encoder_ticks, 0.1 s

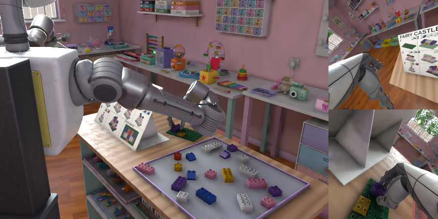R joints 27 57 -22 68 -86 67 117, 625 -414 27, 0 0 -100, 56 83 0, 29, tips 14 24 134, 27 69 135, 9 70 135, -11 46 60. L joints 77 55 -56 137 62 -102 92, 554 107 314, 0 0 -100, -100 0 0, 104, tips 9 10 133, 25 -112 135, 6 -113 135, -11 -113 131. Torso joints 715. Base. Camera -726 -490 634, 93 9 -36, 10 -99 0
2357,2701,1801,2827,1072,2811,3379,29,14,24,134,27,69,135,9,70,135,-11,46,60,2922,2669,1413,3610,2756,889,3094,104,9,10,133,25,-112,135,6,-113,135,-11,-113,131,715,0,0,2048

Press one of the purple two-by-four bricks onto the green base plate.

2354,2701,1802,2828,1073,2809,3377,30,14,24,134,27,71,135,8,72,135,-11,46,60,2923,2669,1413,3611,2756,888,3095,104,9,10,133,25,-112,135,6,-113,135,-11,-113,131,715,0,0,2048
